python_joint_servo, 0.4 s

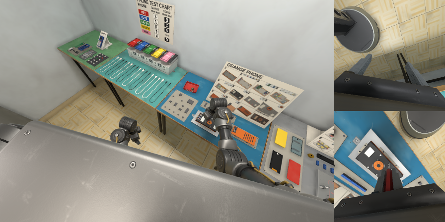R joints 23 -4 -8 71 -8 -94 -23, 550 -173 93, 0 0 -100, -65 76 0, 16. L joints -14 -7 17 110 -25 -96 -46, 309 288 63, 0 0 -100, 80 60 0, 94. Torso joints 945. Base. Camera 115 18 841, 50 13 -86, 26 -97 0
right.servo_j([0.400, -0.066, -0.137, 1.233, -0.148, -1.639, -0.409])
right.gripper.move(0.016)
left.servo_j([-0.238, -0.121, 0.298, 1.926, -0.439, -1.670, -0.803])
left.gripper.move(0.094)
torso.move(0.945)
base.move(0.000, 0.000, 0.000)

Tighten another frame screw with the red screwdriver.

right.servo_j([0.401, -0.075, -0.219, 1.223, 0.272, -1.633, 0.149])
right.gripper.move(0.000)
left.servo_j([-0.238, -0.120, 0.297, 1.926, -0.439, -1.671, -0.802])
